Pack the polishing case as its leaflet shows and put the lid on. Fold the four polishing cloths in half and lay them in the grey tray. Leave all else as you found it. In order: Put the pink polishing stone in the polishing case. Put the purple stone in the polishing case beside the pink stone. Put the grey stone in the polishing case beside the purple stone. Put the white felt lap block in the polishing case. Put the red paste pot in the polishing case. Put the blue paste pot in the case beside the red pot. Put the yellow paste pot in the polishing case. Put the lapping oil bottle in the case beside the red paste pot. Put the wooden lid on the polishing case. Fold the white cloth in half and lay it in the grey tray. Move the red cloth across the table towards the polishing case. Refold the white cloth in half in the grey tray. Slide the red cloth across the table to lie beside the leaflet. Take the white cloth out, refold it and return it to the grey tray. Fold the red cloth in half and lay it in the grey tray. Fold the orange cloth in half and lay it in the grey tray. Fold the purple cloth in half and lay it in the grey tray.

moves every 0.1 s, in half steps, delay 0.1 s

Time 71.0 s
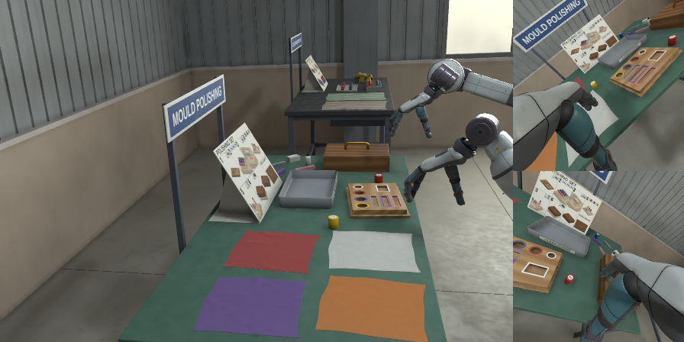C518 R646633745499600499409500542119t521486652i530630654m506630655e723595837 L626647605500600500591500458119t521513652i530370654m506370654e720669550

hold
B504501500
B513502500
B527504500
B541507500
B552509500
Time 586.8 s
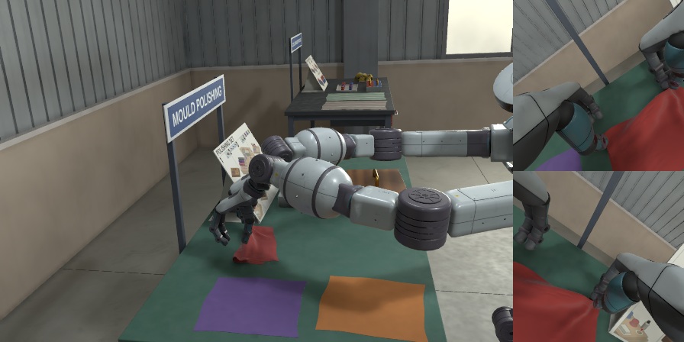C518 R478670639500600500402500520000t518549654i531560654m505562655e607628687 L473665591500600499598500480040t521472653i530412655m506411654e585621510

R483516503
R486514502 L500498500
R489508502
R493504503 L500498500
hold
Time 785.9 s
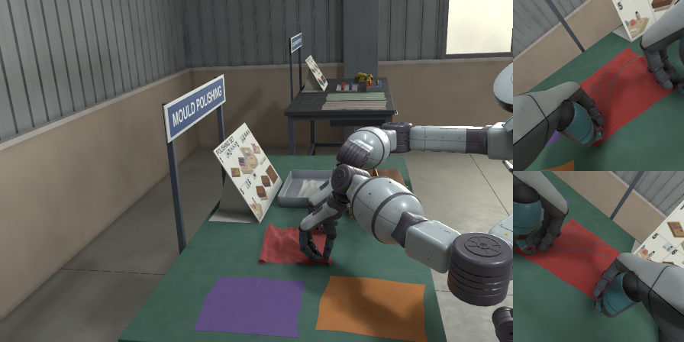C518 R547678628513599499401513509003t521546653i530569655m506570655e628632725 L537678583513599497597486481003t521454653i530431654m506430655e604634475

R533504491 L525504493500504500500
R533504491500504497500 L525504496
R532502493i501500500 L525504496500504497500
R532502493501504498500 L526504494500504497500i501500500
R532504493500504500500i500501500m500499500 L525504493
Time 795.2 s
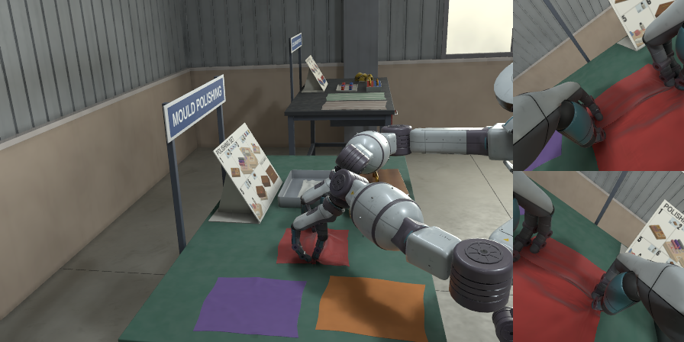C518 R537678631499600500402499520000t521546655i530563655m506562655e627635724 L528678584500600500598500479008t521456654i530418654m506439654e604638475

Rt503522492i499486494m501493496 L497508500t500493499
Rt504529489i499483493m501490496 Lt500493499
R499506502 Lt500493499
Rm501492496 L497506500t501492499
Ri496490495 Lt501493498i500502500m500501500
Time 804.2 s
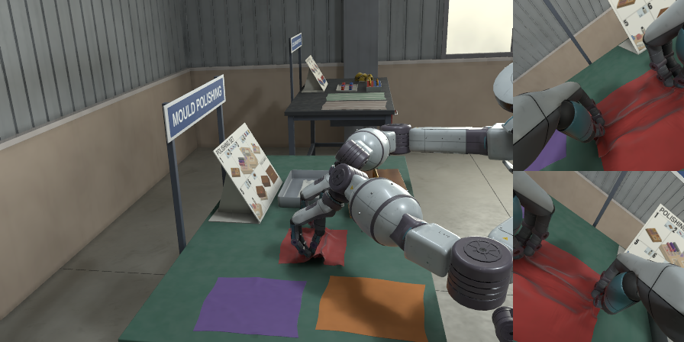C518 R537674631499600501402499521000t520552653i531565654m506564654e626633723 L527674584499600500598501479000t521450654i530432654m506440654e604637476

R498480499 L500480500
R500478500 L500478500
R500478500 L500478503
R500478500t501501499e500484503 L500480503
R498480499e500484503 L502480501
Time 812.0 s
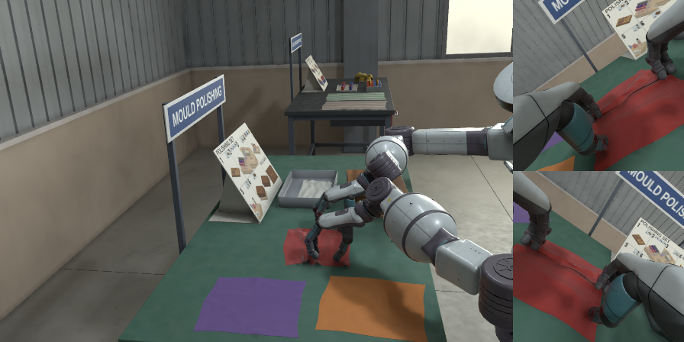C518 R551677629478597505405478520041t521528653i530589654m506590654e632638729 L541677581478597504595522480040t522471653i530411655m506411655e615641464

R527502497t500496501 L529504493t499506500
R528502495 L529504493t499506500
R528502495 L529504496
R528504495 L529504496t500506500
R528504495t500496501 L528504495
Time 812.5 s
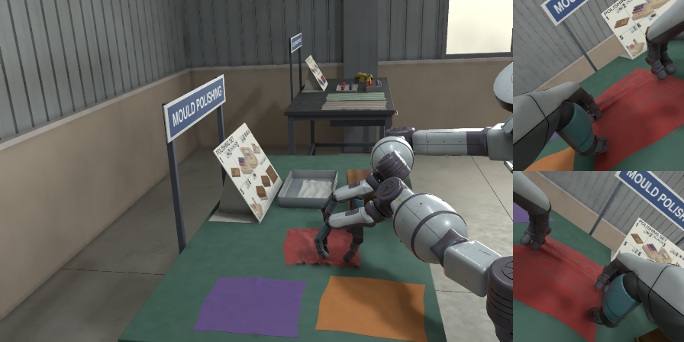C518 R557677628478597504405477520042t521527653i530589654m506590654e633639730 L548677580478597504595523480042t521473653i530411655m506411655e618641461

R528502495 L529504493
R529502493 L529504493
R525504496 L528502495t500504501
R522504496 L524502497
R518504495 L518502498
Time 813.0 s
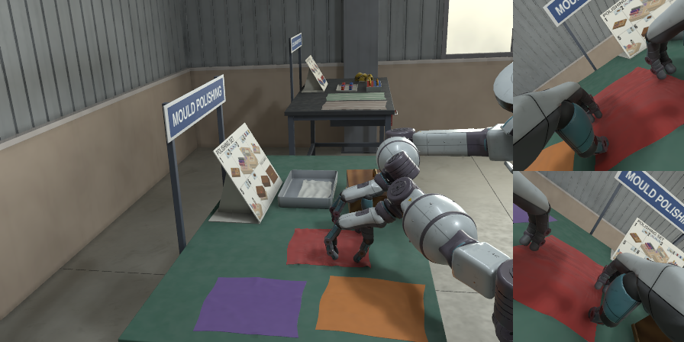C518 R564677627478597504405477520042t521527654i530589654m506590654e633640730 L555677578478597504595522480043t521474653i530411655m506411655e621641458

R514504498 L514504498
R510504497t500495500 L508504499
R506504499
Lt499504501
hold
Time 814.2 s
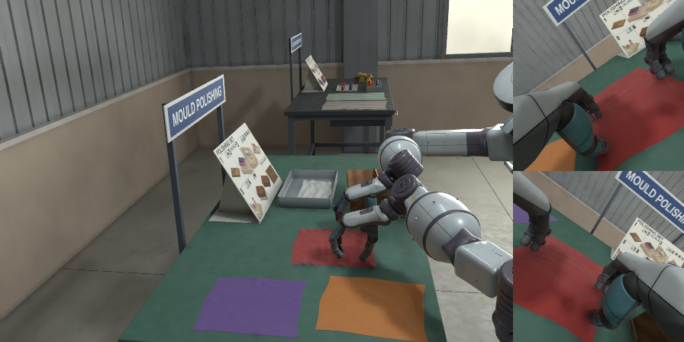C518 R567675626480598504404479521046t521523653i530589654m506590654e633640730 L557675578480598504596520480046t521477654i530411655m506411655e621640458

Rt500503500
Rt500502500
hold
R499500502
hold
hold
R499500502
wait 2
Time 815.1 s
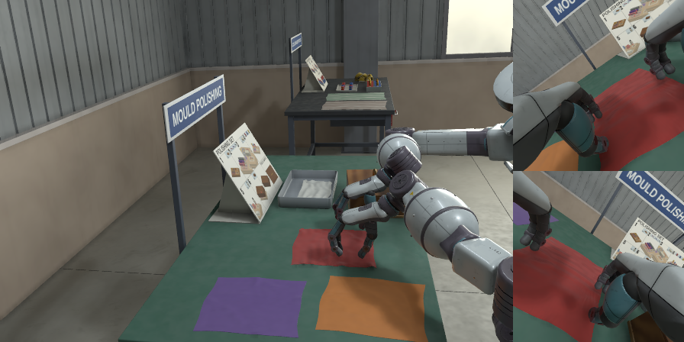C518 R566673626481598504404481521042t521527653i530589654m506590654e633639730 L557673578481598503596519480043t521474653i530411655m506411655e620639459

hold
R494500501498500499500t500498500i500503500m500502500 L494500501500500497500t500502500i500498500m500497500
R487500501498500496500 L488500504501500496500
R481500503497500493500t500498500 L479500505500500493500i500498500
R475500504499500492500e495488497 L474500506499500492500
R471498507500500490500 L469498505497500490500
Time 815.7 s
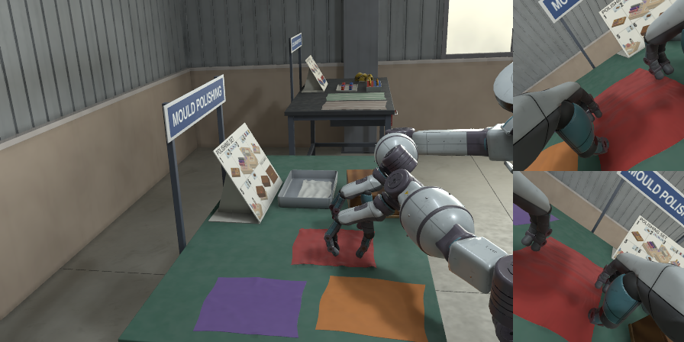C518 R564673626484599503403484521047t521525653i530592654m506591655e633639730 L554674578485599503597515480047t521475653i530409655m506408655e619639460

R469496505498498489500 L467496506497500490500
R468498504498500489500 L467498506498500489500
R468498504497500490500 L468500507498500489500
R471504504497500490500 L471502507498500489500e479492520
R475506504497500490500 L474504506499500492500
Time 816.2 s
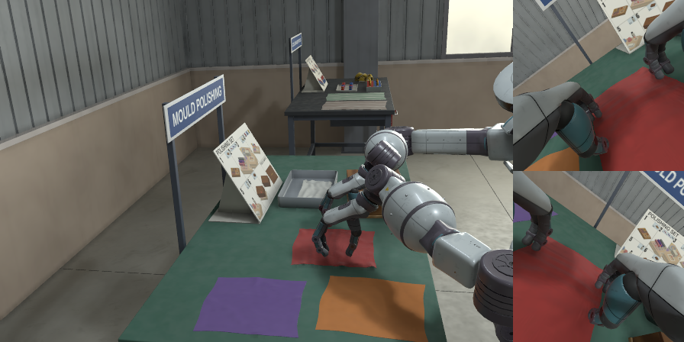C518 R556673627494600501402494521047t521524653i530592654m506592655e631637728 L547673580494600501598506480047t521476653i530408655m506408655e614639465

R479508505499500492500 L479508505497500493500
R486508502 L486510502
L492508501500500497500
R499504502500500500500
hold
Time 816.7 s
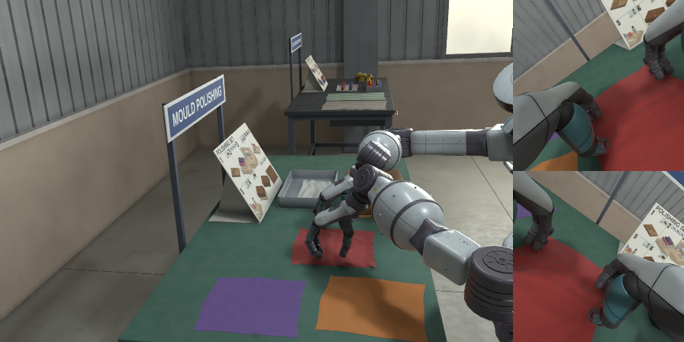C518 R553675628499600500402499521047t521524653i530592654m506592655e630638726 L543675581500600500598500480047t521476653i530408655m506408655e610639468

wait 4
R501500498
hold
hold
hold
R500502500 L503502500
R501506498 L503506500
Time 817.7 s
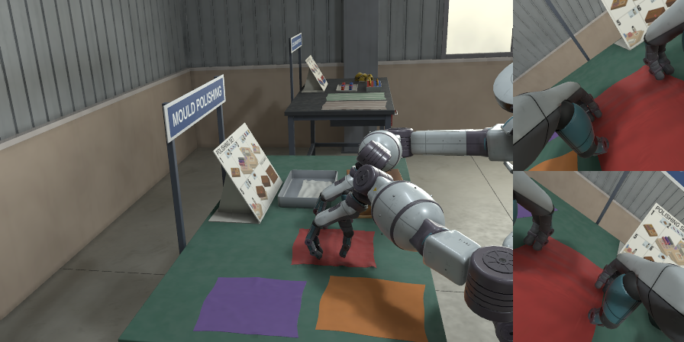C518 R553675628499600500402499521047t521524653i530592654m506592655e630638726 L543675581499600500598501480047t521476653i530408655m506408655e610639468

R503510500e502498501 L503510500
R503512500 L503512500
R503510500 L503512500
R503510500 L503510500
R500506500
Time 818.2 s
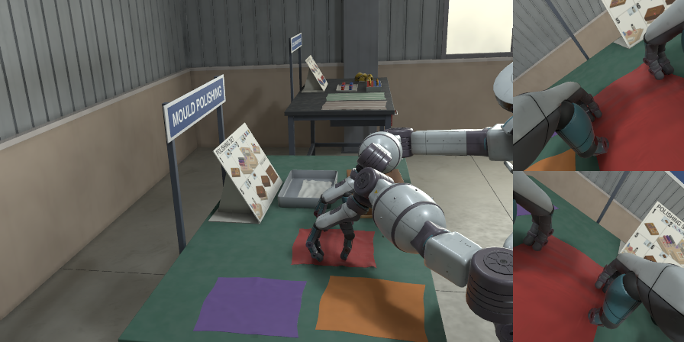C518 R553677628499600500402499521047t521524653i530592654m506592655e630638727 L544677581499600500598501480047t521476653i530408655m506408655e611639468

hold
hold
hold
L500502500
R500504500 L500504500
L500506500
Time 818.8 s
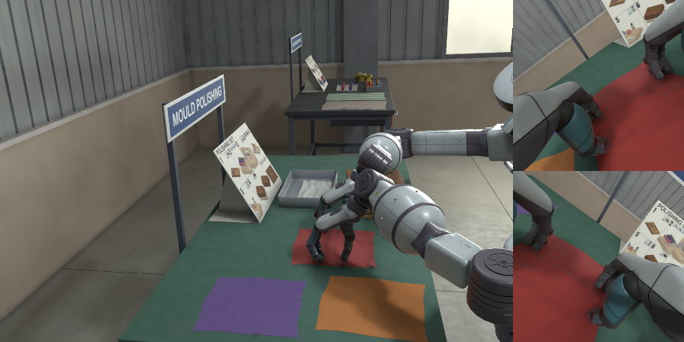C518 R553678628499600500402499521047t521524653i530592654m506592655e630639727 L544678581499600500598501480047t521476653i530408655m506408655e611640468

R500506500
R500504500 L500504500
R500506500 L500506500
R500508500
R500506500
hold
hold
R500506500500500500500
Rt501499500
hold
R500506500500500500500t501498501
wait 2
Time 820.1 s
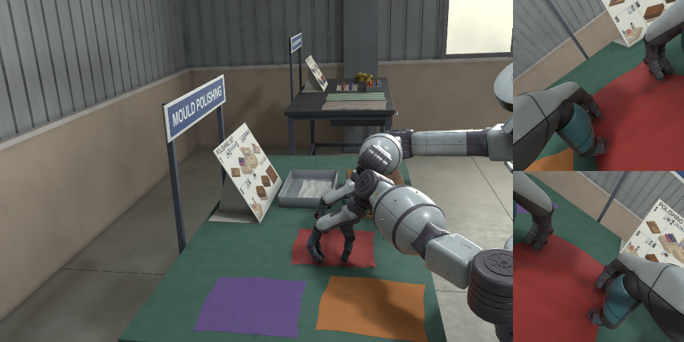C518 R554679628499600500402499521046t521525653i530592654m506592654e630639727 L544679581499600500598501480047t521476653i530408655m506408654e611640468

Lt500501501
Rt501497500
hold
Rt501496500
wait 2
R500506500501500498500
R498506499500500497500 L500506500500500500500t500502500
hold
R500506500 Lt500502499
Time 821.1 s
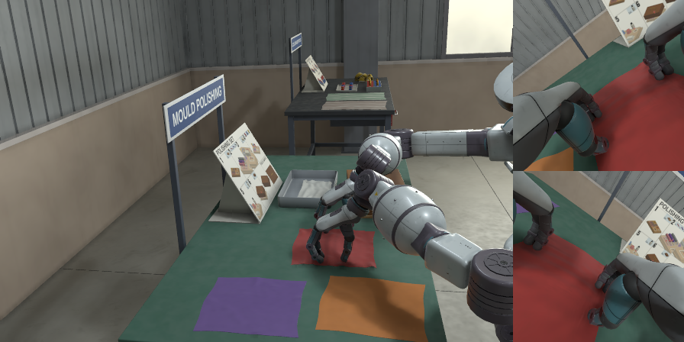C518 R553679628500600500402500521048t522523653i530592654m506592654e630639727 L544679581500600500598500480047t521475654i530408655m506408654e611640468

Rt499501500
hold
Ri499500500m501501500
Rt499501500 Lt500499500
Rt499502500
Ri500500501
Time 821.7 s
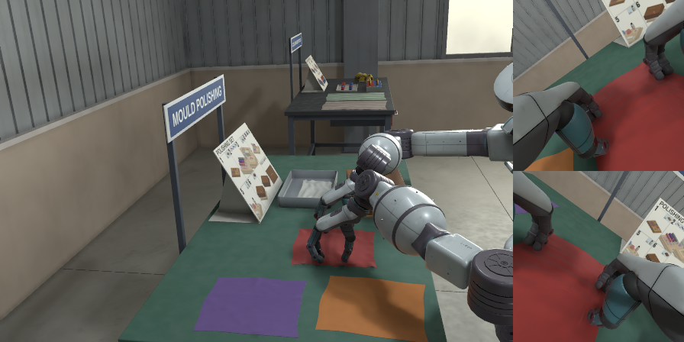C518 R554679628500600500402500521049t521523653i529592654m506592654e630639727 L544679581499600500598501480048t521477653i530408655m506408654e611640468

Rt500502500
Rt500504500i500497500m499497500 Lt500497501i500504500m500504500
R500506500500500500500t500506500i500494500m499494500 Lt500494500i500507500m500507500
Rt500509500i500491500m500491500 Lt500490500i500511500m500510500
Rt500511500i500488500m500489501 L497508500t500488500i500511500m500511500
R500508500501500498500t500504500i500493499m500497500 Lt500489500i500507500m500505500
Rt501510498i500491498m500497499 Lt500496500i500502499m500505500
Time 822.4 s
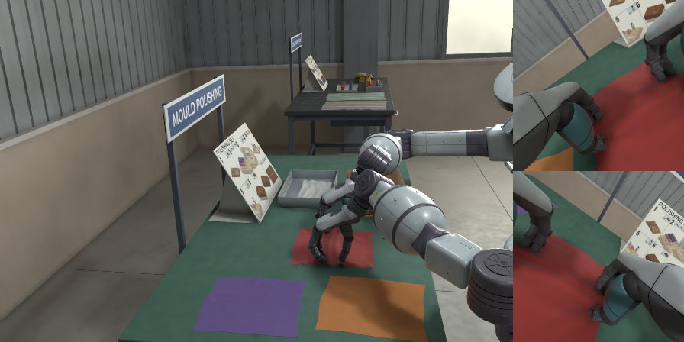C518 R553678628499600499402499521032t521532654i530586656m506583655e630639727 L544678581499600500598501480031t521468653i530415656m506418655e611640468

R500506500t502518495i500485496m500494498 L503508500t500496500
Rt503524492i500484495m500492497 Lt501497499i500508498m500502499
Rt502518494 L500506500t501489497i500512497m500503498
R500504500i500494498m500496499 Lt502481494i500517496m500506498
R500504500 Lt502479493i500513496m500506498
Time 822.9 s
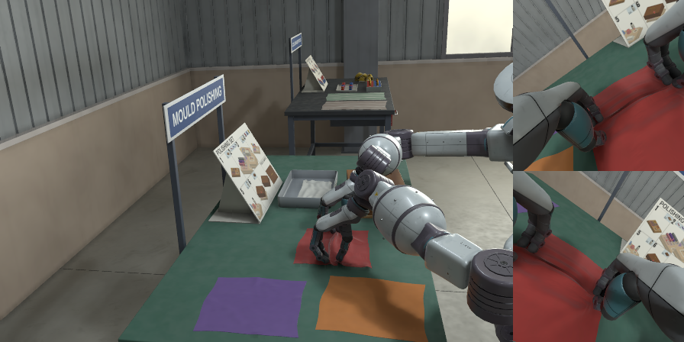C518 R554679628500600500402500521000t523552648i530570651m506574652e630640727 L544679581500600500598500480017t521461653i530424653m506423654e611640468

R500506500t501507498i500493498m500498500 Li500509497m501505498
Rm500498500 Lt501494498i500505499m500503499
Rt500505499i500494499 L500504500t501499501i500503500m500501501
Rt500501501i500496500m500500501 Lt501503501i500501500m500500501
Rt499498501i500498500m500501501 Lt501504502i500500501m500500501
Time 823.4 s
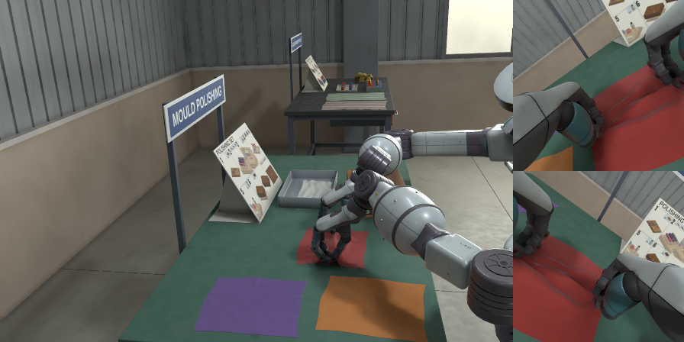C518 R553679628499600500402499521000t523553649i530570652m506571652e630640727 L544679581500600500598500480000t522446649i530433652m506430652e611640468

R500508500t499497502i500500501 Lt500505502i500499501m500499501
Rt499495502i500501501m500501501 Lt500506502i500498501
Lt500504502
Rt500498501i500501501m500500501
Rt500497501 Lt500502501i500498501
hold
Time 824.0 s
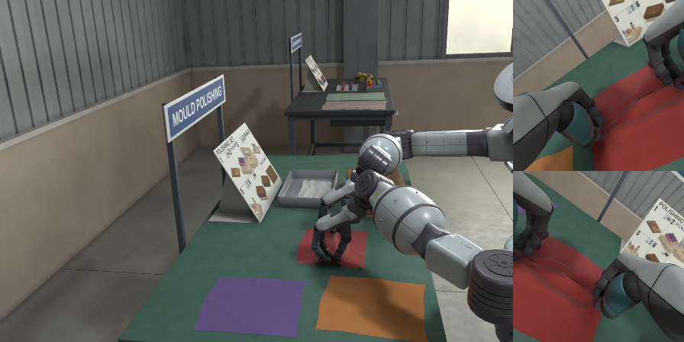C518 R553679628499600500402499521001t522549651i530569653m506572654e630640727 L544679581500600500598500480002t522453652i530432653m506429653e611640468

R500508500t500504499i500497499m500498499 Lt500496499i500502500m500502500
R500506500t501512496i499492497m500495498 L498502499t501488496i500507498m500504499
R500504500t502517494i499489496m500494498 L498500499t502482494i499510496m500506498
Li499510496m500505498
R502502501t502516494i500488496m500496499 L500498500i499510496m500504498
Lt503488496
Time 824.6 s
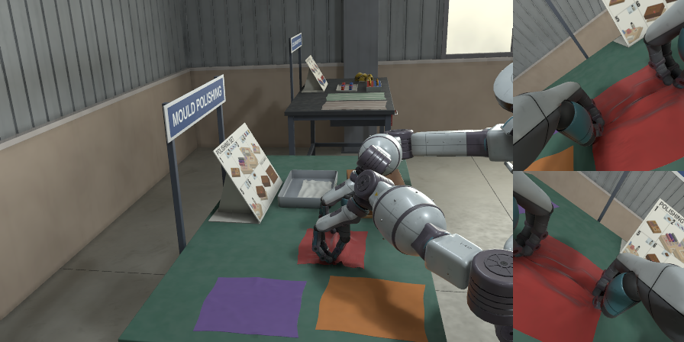C518 R553679628499600500402499521000t522551651i529568653m506568652e630640727 L544679580500600500598500480000t521445650i529434653m506434652e611640468

Rt502517494i500487495 Li500511496m500503500
Rm501496499 Li500512496
Lt503488495i500513495
Rt502517493i499487495 Lt503487495m501503499
Rt502518493i499486495m500496498 Li500513495
hold
Li499513495m500502499
Rm500495498 Lt503486495
hold
Li499513494m500503499
Lt503486494i499514494
Ri499486494 L499500502
R500500500 L499498502
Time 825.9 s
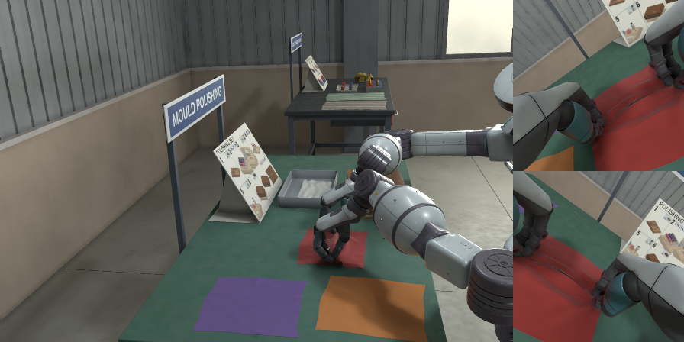C518 R554679628500600500402500521000t522551652i530568654m506566653e630640727 L544678580500600500598500480000t520444650i530434654m506437652e611640468

R500498500 L499496502
R498492499 L500492500
R498488499 L500488500
R500482500 L499482502
R500482500502500501500 L499480502t503485494
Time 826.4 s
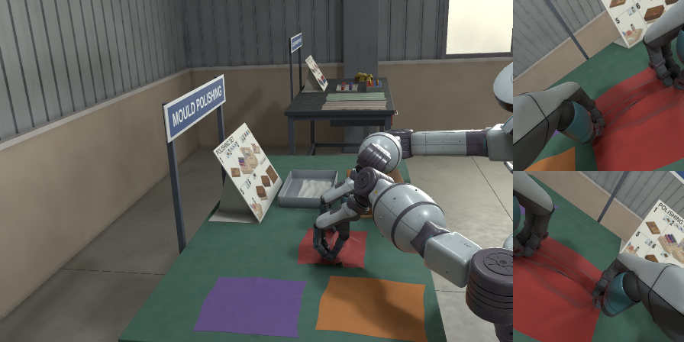C518 R553677628500600500402500521000t522551652i529568654m506566653e630639726 L544677581500600500598500480000t521445650i530434654m506437652e611640468

R500480500 L499480502
R500486500 L498486499
R500492500
hold
hold
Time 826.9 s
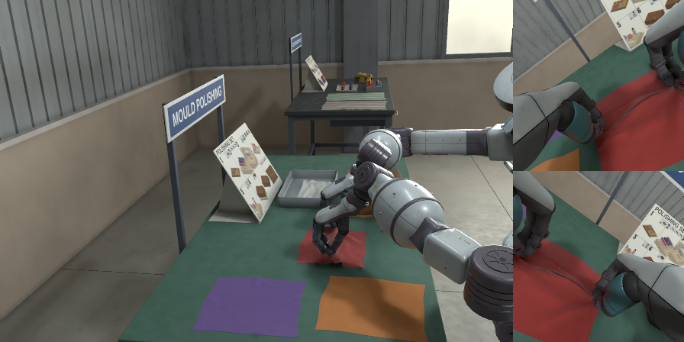C518 R553674628499600501402499521000t522551652i529568654m506566653e629637726 L544673581500600500598500480000t521444651i530434654m506437652e610638468

L501500498500500503500t503489495i499511496m500501499
R500502500 L504500498t501505499i500497499m499490501
L507498497501500506500t500525502i501479502m499481503
R500504500 L508498499503500507500t500531503i501473502m499477503
R500506500 L510498497503500510500t500525502i500479501m500482501
R500506500 L511500495502500511500m500489500
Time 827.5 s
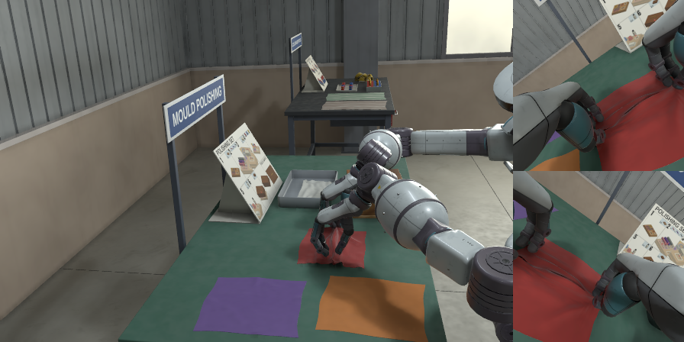C518 R553674628499600501402499521000t522551652i529568654m506566653e629638726 L545673580496600501598504480027t521465652i531416656m505419655e612639467

R500506500 L511498495502500514500t500504500i499499499
R500506500 L512500496502500514500
R500506500 L513500495504500512500m501500500
R500506500 L513502495502500511500t500499500
R500506500 L511502495502500511500i500501500
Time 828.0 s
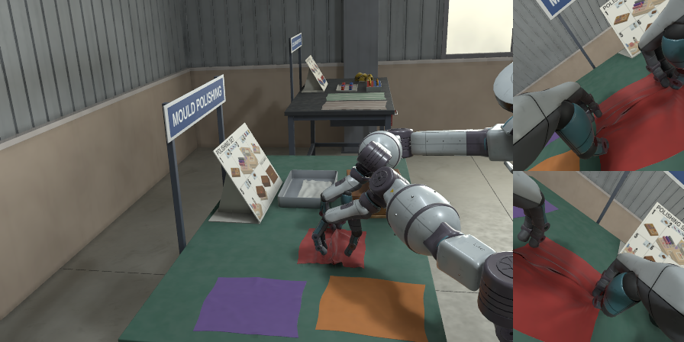C518 R553676628499600501402499521000t522551652i529568654m506566653e630639726 L547673580485599503597515480048t521477653i530408655m505408655e616640463

L511504498501500508500
R500504500 L508504499503500507500t501499501
hold
L501502498500500503500
hold
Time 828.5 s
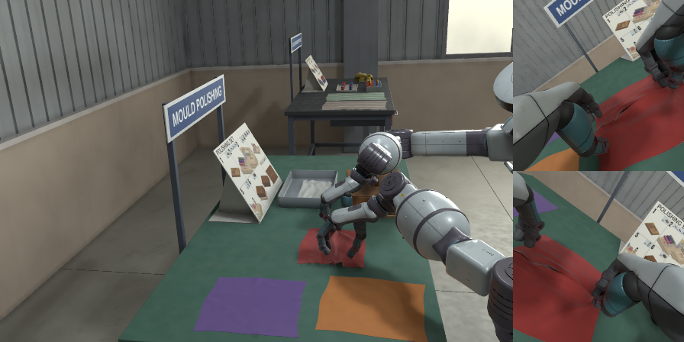C518 R553677628499600501402499521000t522551652i529568654m506566653e630639726 L549673579478598505596522480046t521475653i530409655m506409655e619641460

hold
hold
L500504500
L500510500
L500514500
L500514500
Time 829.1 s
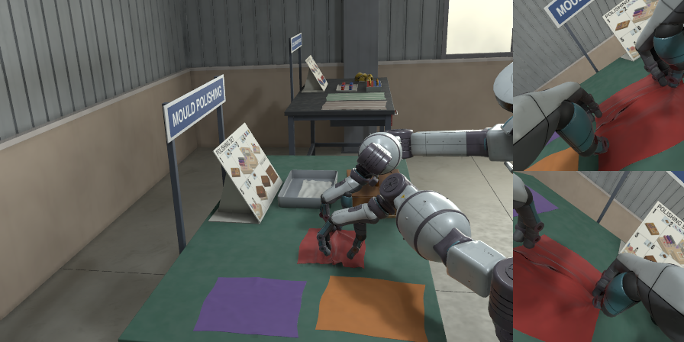C518 R553677628499600501402499521000t522551652i529568654m506566653e630639726 L549674579478597505595523480046t522475654i530409655m506409655e619641460

hold
hold
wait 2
L500502500
hold
L500504500
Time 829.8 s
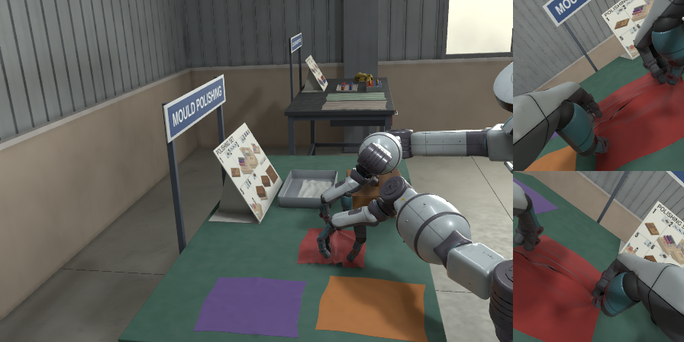C518 R553677628499600501402499521000t522551652i529568654m506566653e630639726 L549676579478597505595523480046t522475654i530409655m506409655e619642460

L500504500
hold
L500502500
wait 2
L501502498
L506502499t500501499
